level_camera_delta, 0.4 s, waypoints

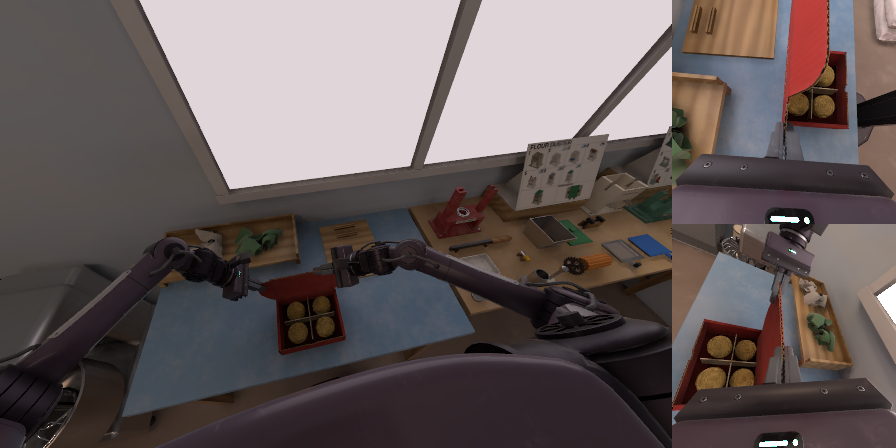R -53 610 324, -81 56 15, -19 -49 85, 2. L -237 674 301, 49 86 12, 21 1 -98, 2. Base. Head -16 50. Camera 862, 0 77 64, 100 0 0

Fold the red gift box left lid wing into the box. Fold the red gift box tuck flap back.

R500507495534501507498 L501501500500500500498 B500500500
